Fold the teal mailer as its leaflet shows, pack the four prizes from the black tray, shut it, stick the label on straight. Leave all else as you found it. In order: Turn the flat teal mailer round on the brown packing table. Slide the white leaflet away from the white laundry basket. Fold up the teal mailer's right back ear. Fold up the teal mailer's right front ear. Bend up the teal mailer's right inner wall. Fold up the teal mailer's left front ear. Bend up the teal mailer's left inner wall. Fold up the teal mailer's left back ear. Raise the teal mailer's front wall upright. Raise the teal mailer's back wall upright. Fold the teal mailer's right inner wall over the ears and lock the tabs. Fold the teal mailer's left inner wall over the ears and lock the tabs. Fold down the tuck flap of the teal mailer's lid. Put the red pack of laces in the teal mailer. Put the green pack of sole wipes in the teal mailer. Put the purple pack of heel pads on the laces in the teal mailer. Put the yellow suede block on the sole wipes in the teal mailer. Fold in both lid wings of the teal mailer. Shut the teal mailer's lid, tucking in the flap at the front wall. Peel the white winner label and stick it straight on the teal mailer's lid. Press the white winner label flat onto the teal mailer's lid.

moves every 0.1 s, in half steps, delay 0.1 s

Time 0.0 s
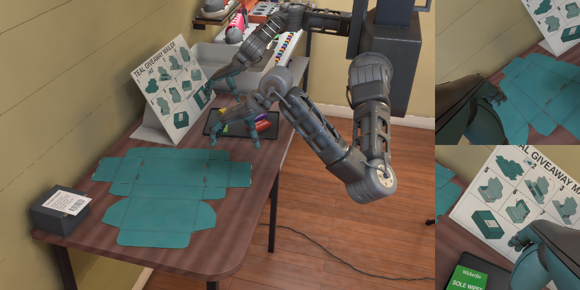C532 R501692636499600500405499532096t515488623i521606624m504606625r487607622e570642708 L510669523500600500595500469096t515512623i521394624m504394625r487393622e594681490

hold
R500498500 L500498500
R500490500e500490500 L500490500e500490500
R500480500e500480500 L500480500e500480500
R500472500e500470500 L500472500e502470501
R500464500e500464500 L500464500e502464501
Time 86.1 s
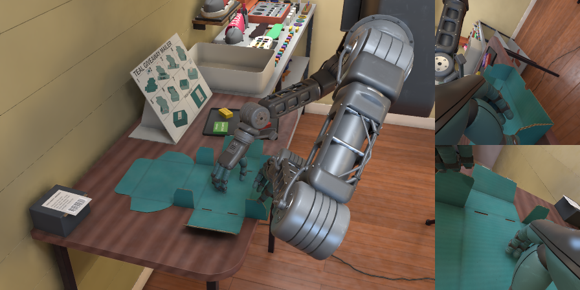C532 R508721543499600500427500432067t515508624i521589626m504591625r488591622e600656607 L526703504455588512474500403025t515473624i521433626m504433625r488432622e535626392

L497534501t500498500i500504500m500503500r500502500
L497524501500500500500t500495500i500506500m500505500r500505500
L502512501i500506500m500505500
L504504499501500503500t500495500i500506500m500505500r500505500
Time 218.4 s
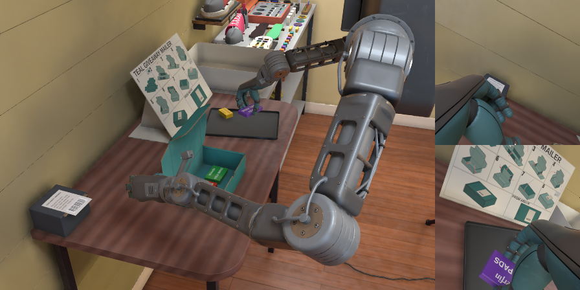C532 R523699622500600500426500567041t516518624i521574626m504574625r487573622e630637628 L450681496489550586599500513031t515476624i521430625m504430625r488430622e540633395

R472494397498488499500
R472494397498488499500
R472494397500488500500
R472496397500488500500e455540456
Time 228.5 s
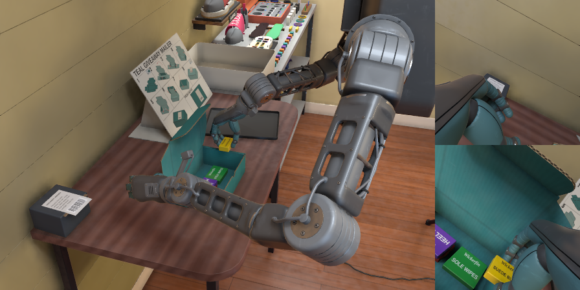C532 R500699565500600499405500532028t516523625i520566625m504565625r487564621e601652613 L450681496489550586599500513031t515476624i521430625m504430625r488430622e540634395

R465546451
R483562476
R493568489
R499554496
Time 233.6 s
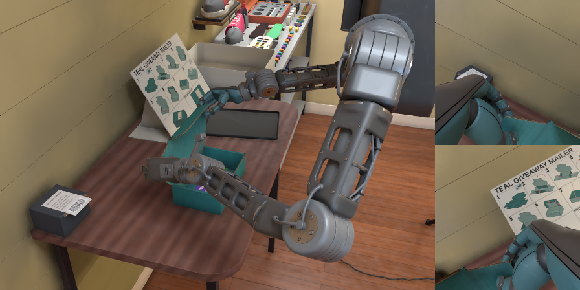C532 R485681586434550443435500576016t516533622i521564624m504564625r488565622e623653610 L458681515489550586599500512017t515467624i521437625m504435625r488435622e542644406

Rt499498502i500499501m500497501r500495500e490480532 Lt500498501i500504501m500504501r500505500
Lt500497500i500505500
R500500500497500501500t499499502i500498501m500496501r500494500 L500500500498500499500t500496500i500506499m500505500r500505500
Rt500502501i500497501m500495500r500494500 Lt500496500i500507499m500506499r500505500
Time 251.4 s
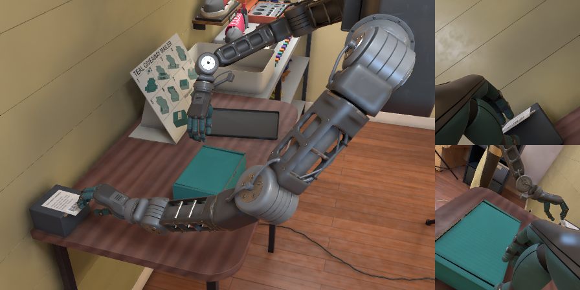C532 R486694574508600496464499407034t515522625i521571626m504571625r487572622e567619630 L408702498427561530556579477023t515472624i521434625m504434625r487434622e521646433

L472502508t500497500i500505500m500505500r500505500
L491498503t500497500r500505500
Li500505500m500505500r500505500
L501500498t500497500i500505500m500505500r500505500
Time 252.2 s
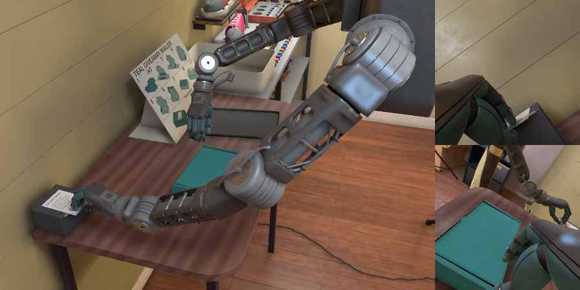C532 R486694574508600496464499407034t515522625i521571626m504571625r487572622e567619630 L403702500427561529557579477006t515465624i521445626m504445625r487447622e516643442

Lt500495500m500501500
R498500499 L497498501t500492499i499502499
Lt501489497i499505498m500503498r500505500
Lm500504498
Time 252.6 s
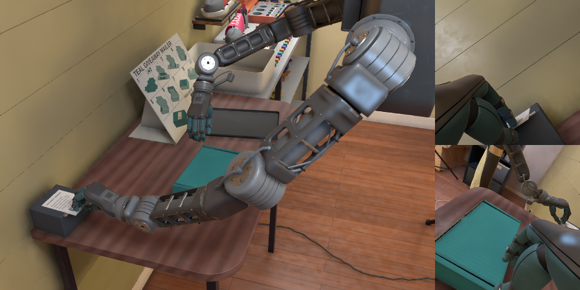C532 R486694574508600496464499407034t515522625i521571626m504571625r487572622e567619630 L403702500427561529557579477003t515465625i521447626m504446626r487449622e516643442

L497496501t501490497i500507498m500506498
L498486499t501489497m500504499r501503499
L500474500t501488496
L503458499t501488496i499506498m500503499r501503498
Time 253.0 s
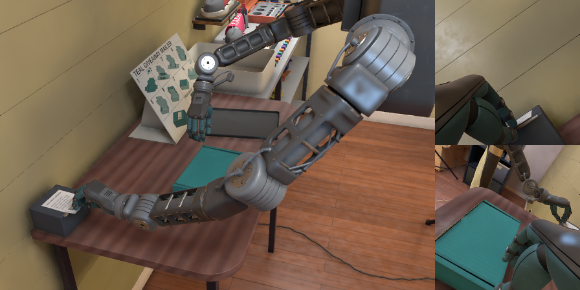C532 R486694574508600496464499407034t515522625i521571626m504571625r487572622e567619630 L403700500427561529557579477000t515463625i521450625m504449625r487452623e517643441

L507444498t501488496i499507497
L511422497i499508496m500504498
L518404502t501488496i499509497
L542408513t501487496m501505498e538508445
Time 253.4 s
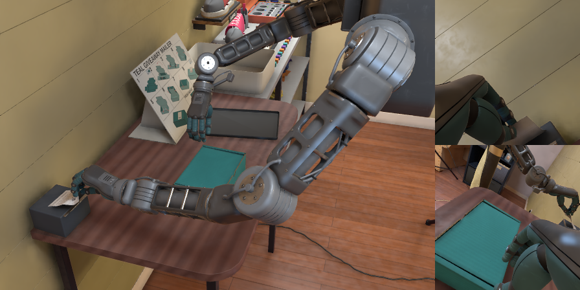C532 R486694574508600496464499407034t515522625i521571626m504571625r487572622e567619630 L404686500427562529557579477000t515461624i521450625m503449625r488454621e521644431

L567430527t501486495i498510496
L586462540t501484494i498511495m501506497
L594486548501500503500t502482493
L597500552t503480492m500507496
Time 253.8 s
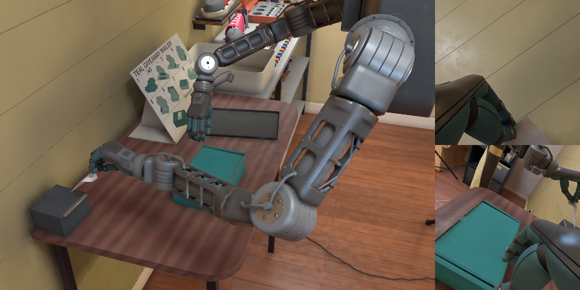C532 R486694574508600496464499407034t515522625i521571626m504571625r487572622e567619630 L420673505427562529558578477000t514461624i520452625m504449625r488454621e528646420

L597502552e533516494
L596502549t503478491i500510496r500501500
L596502549
L597504552
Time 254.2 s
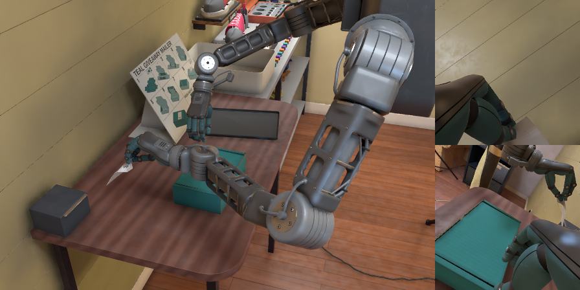C532 R486694574508600496464499407034t515522625i521571626m504571625r487572622e567619630 L441674516427561529557579477000t514461624i520452625m503450625r488455621e536650419

L597504552
L596502549e535520515
L597502552e534520519
L597502552e538522525
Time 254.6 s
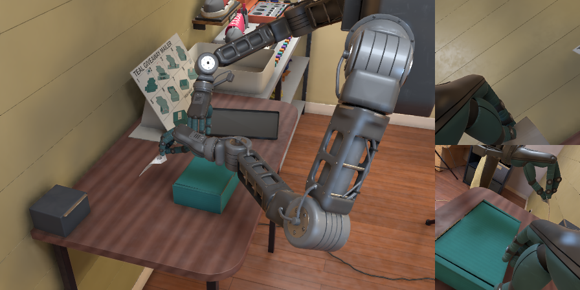C532 R486694574508600496464499407034t515522625i521571626m504571625r487572622e567619630 L463675526427562529557579477000t514461624i520452625m503450625r488455621e545655421

L597502552e541524530
L594508555e539524535
L588514559e538522546
L577524568e534522559
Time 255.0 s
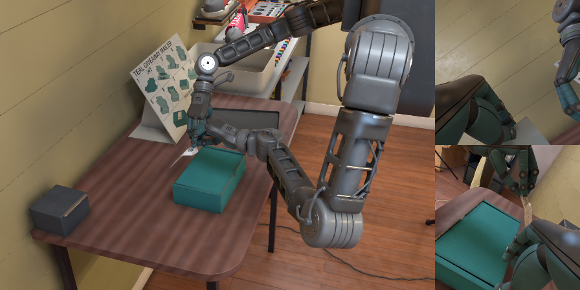C532 R486694574508600496464499407034t515522625i521571626m504571625r487572622e567619630 L484676538427562529557579477000t514461624i520452625m503450625r488455621e554660428

L563530572e526518565
L536522547
hold
L499502497500500500500
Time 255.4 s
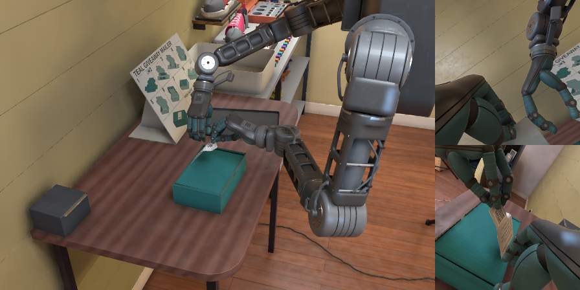C532 R486694574508600496464499407034t515522625i521571626m504571625r487572622e567619630 L495681549427561529557579477000t514461624i520452625m503450625r488455621e560663439

hold
L499502502
L500516500
L504530499
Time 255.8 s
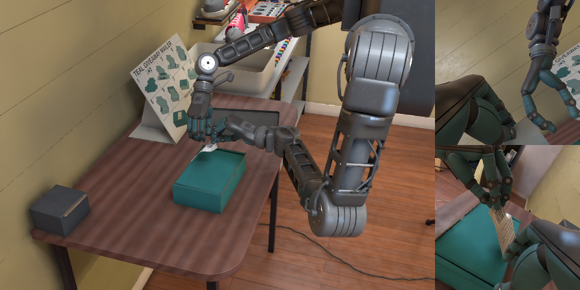C532 R486694574508600496464499407034t515522625i521571626m504571625r487572622e567619630 L495682549427561529557579477000t514461624i520452625m503450625r488455621e560663439

L519540493
L531544487
L534548486
L528548490
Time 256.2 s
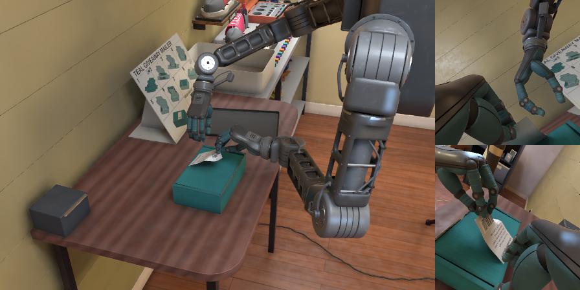C532 R486694574508600496464499407034t515522625i521571626m504571625r487572622e567619630 L498689548426561529557579477000t514461624i520452625m503450625r488455621e561664439

L519542493
L514534496
L507520498
hold
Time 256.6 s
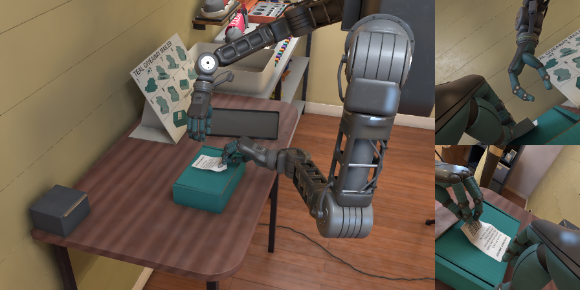C532 R486694574508600496464499407034t515522625i521571626m504571625r487572622e567619630 L503699546426561529557579477000t514461624i520452625m503450625r488454621e563664439

Lt502478491m501506497r501503498
hold
R500502494
R497512457 L503500497
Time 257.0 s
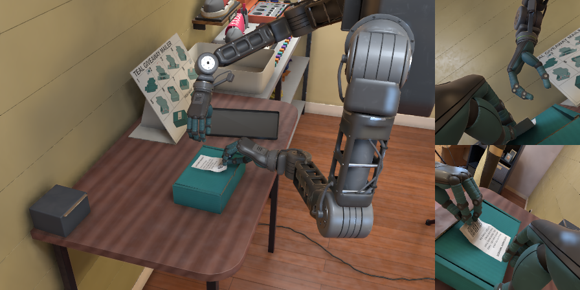C532 R486694574508600496464499407034t515522625i521571626m504571625r487572622e567619630 L503699546426561529557579477000t514461624i520452625m504450625r488454621e563664439

R495524417e468512467 L505500497
R493530395e459516456
R493530403e463518453
R498528441
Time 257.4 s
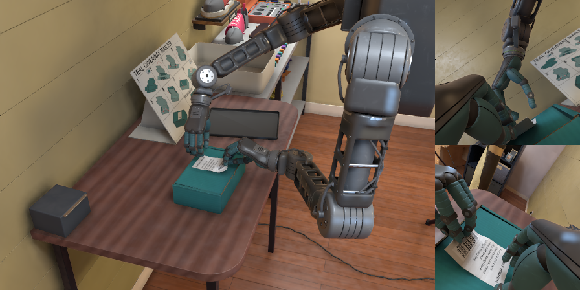C532 R484699557508600496464499407034t515522625i521571626m504571625r487572622e561622624 L504699546426561529557579477000t514461624i520452625m504450625r488454621e564664439

R500522479 L501500498
R500522500
R499520502
R501516503502500501500
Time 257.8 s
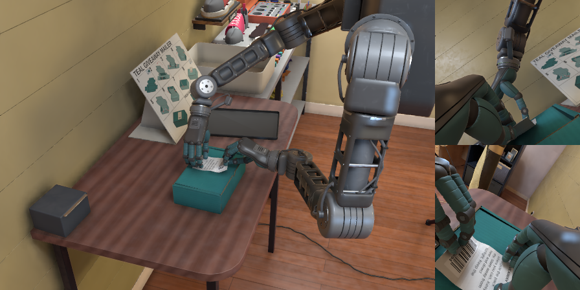C532 R483704551508600496464499407034t516521625i521571626m504570624r487572622e558625618 L504699546426561529557579477000t514461624i520452625m504450625r488454621e564664438

hold
Rt498501500m499503502
Lm501505498
Rt498502499 Lt501483494i500508497m501504499r500502499
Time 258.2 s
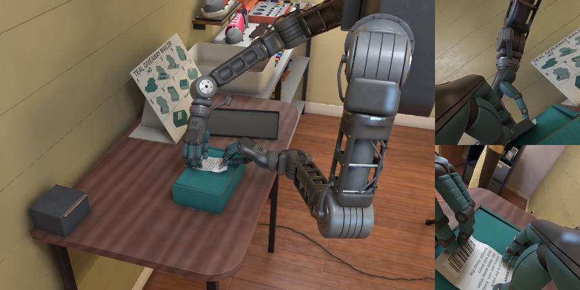C532 R483704551508600497464500407035t516521625i521571626m504570624r487572622e558625618 L504699546426561529557579477000t514461624i520452625m504450625r488454621e564664438

Rt498502499m499504502 Lt500494498i500503499m500501499r500501500
Rt497503500m499505503 Lt500501500i500499501m499499500r500499500
Rt497503500 Lt500503500i500497501m499497500r500497500
R503516505m499506503 Lt500505500i499493502m500495500r500495500
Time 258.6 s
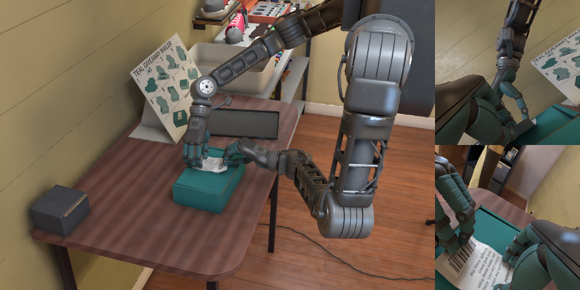C532 R483704551507600496464499407034t516521624i521571626m504569624r487572622e558625618 L504699545426561529557579477000t514462625i520451625m504450625r488454621e564664438

Rt498503500 Lt501515500i499482500m500487500r500483500
Lt501516499i500489499m500486500r500485501
Rm499506503 Lt502514499i501487500r500490500
Rm499506503 Lt501509499i502496500r500493500
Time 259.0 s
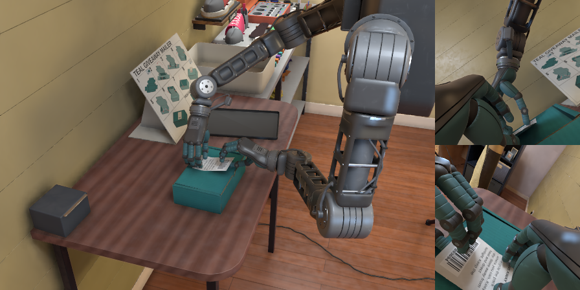C532 R483704551507600497464499407034t516522625i521571626m504570625r487572622e558625618 L503699546426561529557579477024t514476624i519437626m503436625r488438621e563664438

Rt497502499m500506503 Lm501498500
Rm500507503 L511498499t501505500i501500499m501498500r500496500
L516494497
Rt498500500 L525490493t501502500r500499500
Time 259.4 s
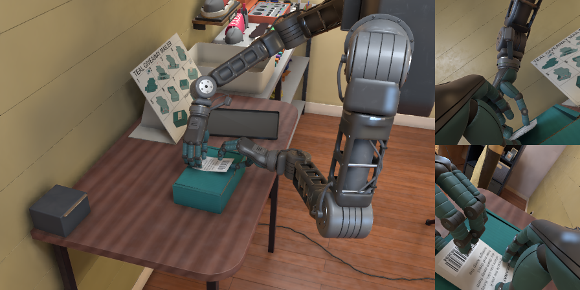C532 R483704551507600496464499407032t514524624i521571626m504570624r487572622e558625618 L503699546426561529556579477033t515481624i521433626m504432625r488433621e563664439

Rm499508504 L541488484t500495501i500499500
L550484474t499502501i500490500m500491500r500490500
Rt499499501m499509504 L543482449t499511500i500482500m500482500r500483500
Rt500498501 L522482425t499512500r500486500
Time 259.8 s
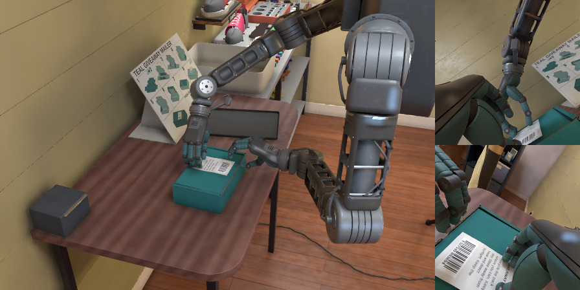C532 R483704551507600496464499407031t513524624i521571626m504570625r487572622e558625618 L512696541427561529557579477040t515482625i521427626m504427625r487427621e567663434

Rm499509504 L494486412m500491500r500491500
Rm499510504 L475488412
Rt501497501 L462490415e473464426
Rt501496500 L459492418
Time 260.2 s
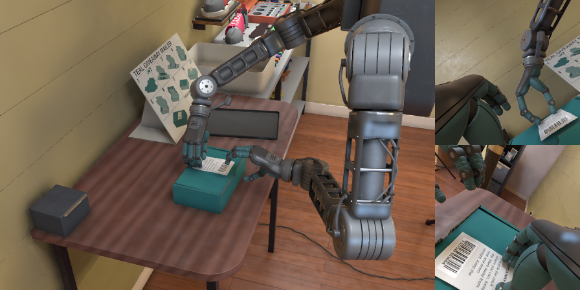C532 R483704551507600496464499407031t513524624i521571626m504570625r487572622e558625618 L510693523427561529557579477063t515492624i521415625m504414625r487414621e567658417

Rt502496500m499511504 L456492419
L457492417
Rt502497500m499512503 L457490417
L460492422
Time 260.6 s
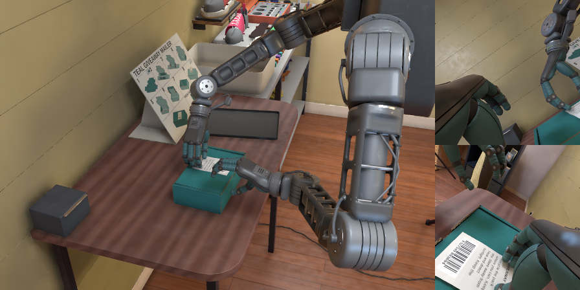C532 R483704551507600496464498407034t515522624i521571626m504570625r487572622e558625618 L500691505426561529557579477063t515492624i521415625m504414625r487414621e561648403

L475496452
Rm499512504
Rm499513504
hold
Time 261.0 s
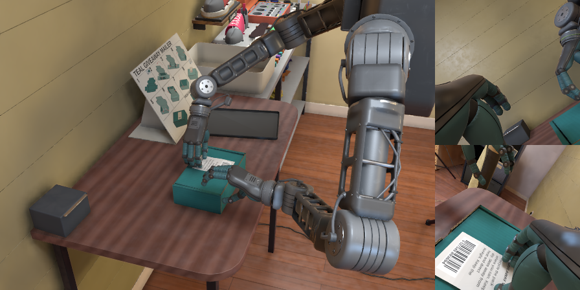C532 R483704552507600496464499407035t515521624i521571626m504571625r487572622e558625618 L495690497426561529557579477063t515492624i521415625m504414625r487414621e558641395

L501500498
hold
Rt500499501 L501500496
Rm498513504
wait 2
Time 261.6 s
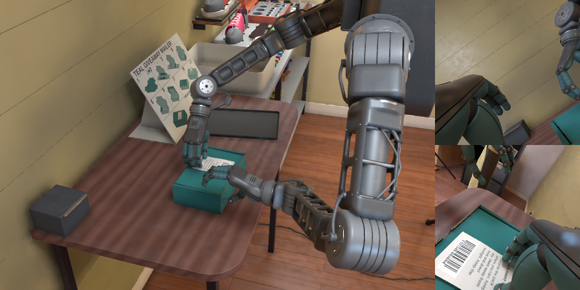C532 R483704552507600496464499407034t515522625i521571626m504571625r487572622e558625618 L495690497426561529557579477063t515492624i521415625m504414625r487414621e558641395

Rm499513504
hold
R506508502
R506492502t500499500
R521486494
R543490482t500501500m500504501
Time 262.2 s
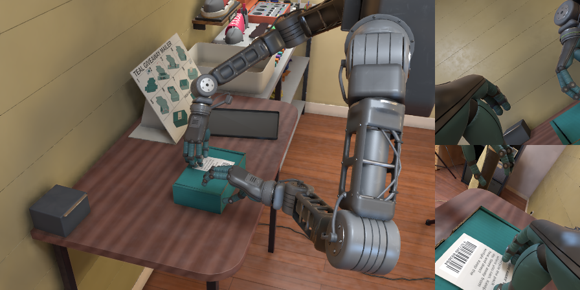C532 R484702552507600497464500407041t515521625i521571626m503582629r487572622e559624619 L495690497426561529557579477063t515492624i521415625m504414625r487414621e558641395

R547504483m501491498
R528520492m501489497
R505520497m501491497
R500512500
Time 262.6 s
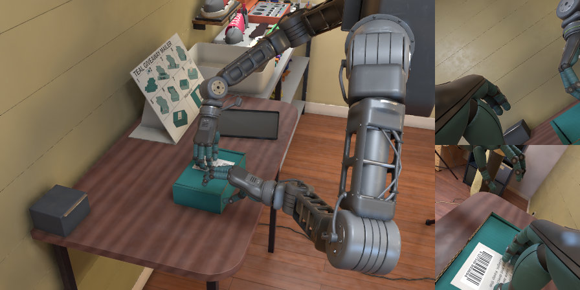C532 R491703549507600496464499407036t515522625i521571626m504575626r487572622e562625622 L495690497426561529557579477063t515492624i521415625m504414625r487414621e558641395

R503504505m500497500
R503490505m500497500
R520484498e503486516
R550488482e517486524
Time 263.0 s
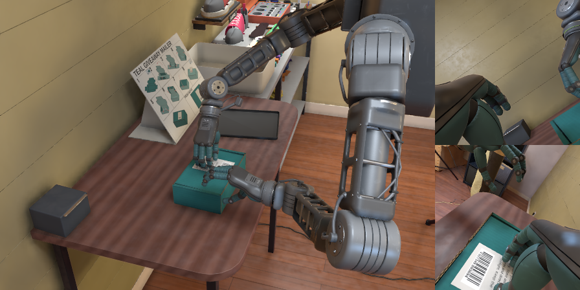C532 R492702549508600497464500407034t515522625i521571626m504571625r487572622e562625622 L495690497426561529557579477063t515492624i521415625m504414625r487414621e558641395

R559504481m500501500e521496519
R533520487
R505522497
R498512499
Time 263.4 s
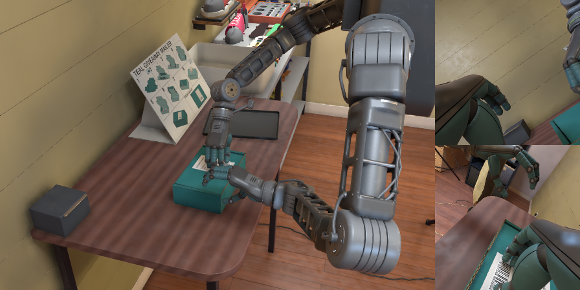C532 R500704545508600497464500407034t515522625i521571626m504571625r487572622e565624626 L495690497426561529557579477063t515492624i521415625m504414625r487414621e558641395

R499500502
R502488501
R502482513
R506486535
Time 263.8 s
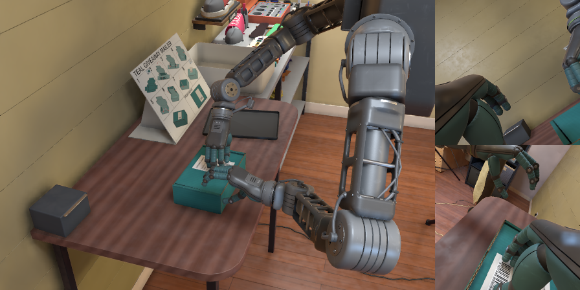C532 R500703546508600497464500407035t515522625i521571626m504572625r487572622e565624626 L495690497426561529557579477063t515492624i521415625m504414625r487414621e558641395

R506502540
R504520520
R501522503
R499512497
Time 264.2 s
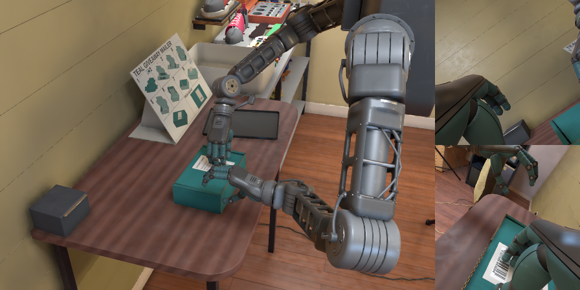C532 R501704551508600497464500407035t515522625i521571626m504571625r487572622e569623629 L495690497426561529557579477063t515492624i521415625m504414625r487414621e558641395

R499500502
R501488503
R476482509
R434486523e468494482
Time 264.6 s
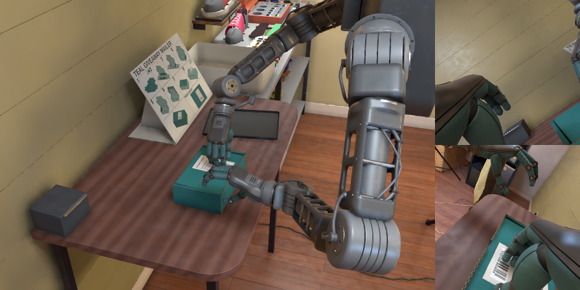C532 R501703552508600497464500407035t515522625i521571626m504572625r487572622e569623629 L495690497426561529557579477063t515492624i521415625m504414625r487414621e558641395

R425500525e463500471
R460516513
R493522502
R502514501
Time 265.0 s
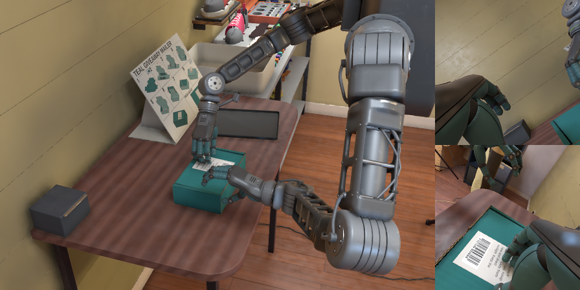C532 R490704555508600496464500407034t515522625i521571626m504571625r487572622e563623624 L495690497426561529557579477063t515492624i521415625m504414625r487414621e558641395

hold
Rt499501499
hold
Rm499502502
hold
R503492503t500488501i500512500m499516502r500512500
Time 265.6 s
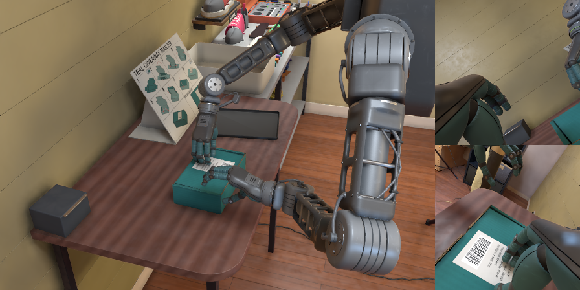C532 R490704555508600496464499407033t515523624i521571626m505570624r487572622e563624624 L495690497426561529557579477063t515492624i521415625m504414625r487414621e558641395

R503464503t500485501i500514500m499519502r500514500
R498442520t500488500m499516500
R489438555m500504499
R485442581m501498499e518464535
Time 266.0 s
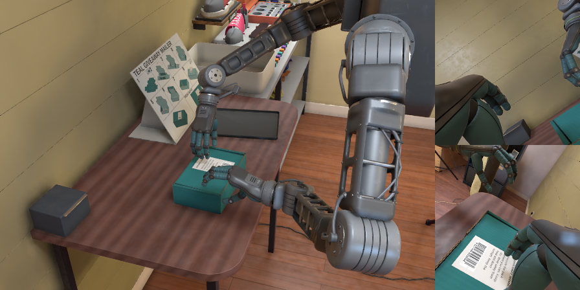C532 R490695559508600497464500407062t515509625i521585626m503589626r487586622e564621627 L495690497426561529557579477063t515492624i521415625m504414625r487414621e558641395

R485442588e519464533
R489456568e516474524
R494480532
hold
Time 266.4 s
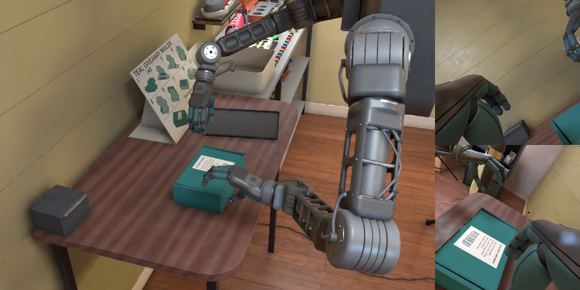C532 R487685575508600497464500407062t515509624i521585626m504586625r487586622e568614633 L495690497426561529557579477063t515492624i521415625m504414625r487414621e558641395

R501500498
hold
R500500500
hold
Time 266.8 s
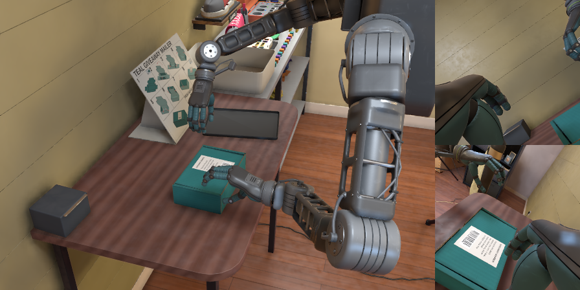C532 R487685575508600497464500407062t515509624i521585626m504586625r487586622e568614634 L495690497426561529557579477063t515492624i521415625m504414625r487414621e558641395

hold
hold
hold
hold
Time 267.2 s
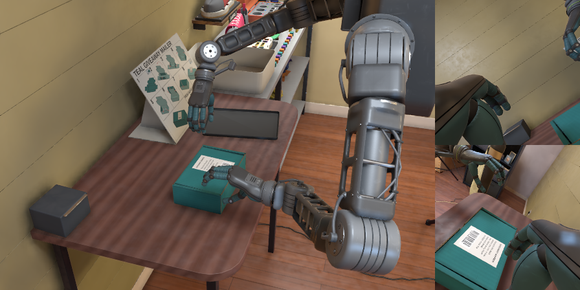C532 R487685575508600497464500407062t515509624i521585626m504586625r487586622e568614634 L495690497426561529557579477063t515492624i521415625m504414625r487414621e558641395

hold
hold
hold
hold
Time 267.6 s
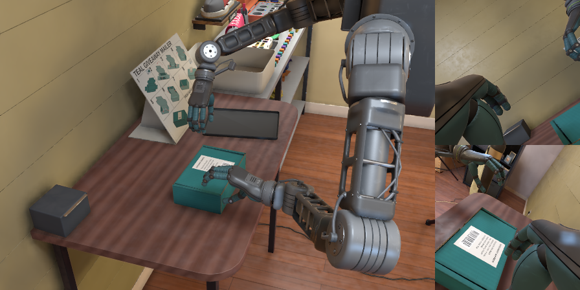C532 R487685575508600497464500407062t515509624i521585626m504586625r487586622e568614634 L495690497426561529557579477063t515492624i521415625m504414625r487414621e558641395

done
